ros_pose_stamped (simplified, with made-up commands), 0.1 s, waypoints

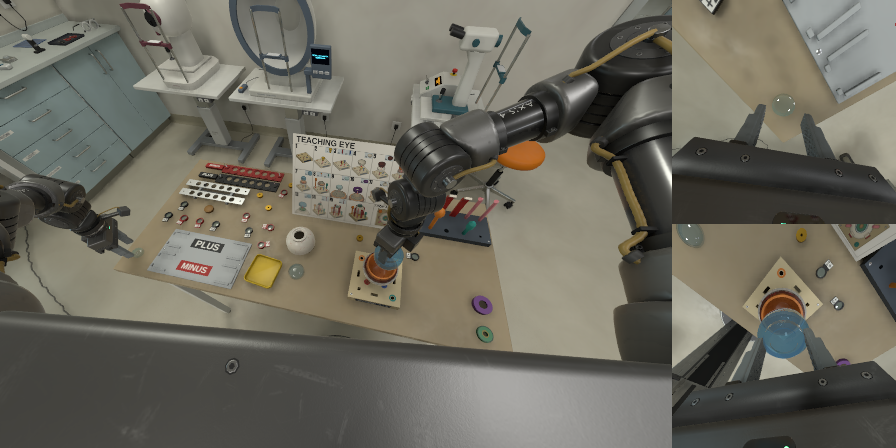R 378 -111 1076, 0 0 -100, 75 -66 0, 54. L 414 735 899, 0 0 -100, -84 -55 0, 50. Base. Camera 120 7 1581, 54 4 -84, 7 -100 0
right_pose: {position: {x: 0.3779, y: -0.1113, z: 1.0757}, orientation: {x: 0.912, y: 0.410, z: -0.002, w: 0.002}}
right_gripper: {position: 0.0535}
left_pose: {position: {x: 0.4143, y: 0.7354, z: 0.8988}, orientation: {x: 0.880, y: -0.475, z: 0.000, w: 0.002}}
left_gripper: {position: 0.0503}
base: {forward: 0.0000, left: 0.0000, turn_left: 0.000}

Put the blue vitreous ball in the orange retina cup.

right_pose: {position: {x: 0.3797, y: -0.1059, z: 1.0406}, orientation: {x: 0.911, y: 0.413, z: -0.003, w: -0.002}}
right_gripper: {position: 0.0446}
left_pose: {position: {x: 0.4145, y: 0.7339, z: 0.8998}, orientation: {x: 0.880, y: -0.475, z: 0.000, w: -0.001}}
base: {forward: 0.0001, left: 0.0000, turn_left: -0.001}
